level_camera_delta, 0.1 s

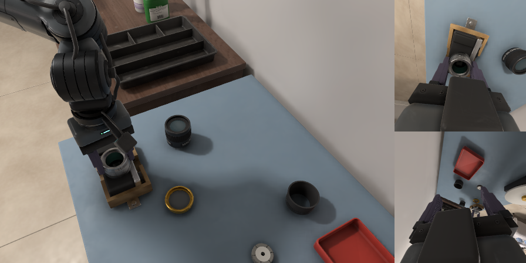R 308 334 94, -18 85 50, -48 37 -80, 94. L -172 483 347, 0 100 0, 85 0 53, 51. Base. Camera 552, -1 76 65, 100 1 0

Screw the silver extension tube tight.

R500500500 L500500499499523499493 B500500500
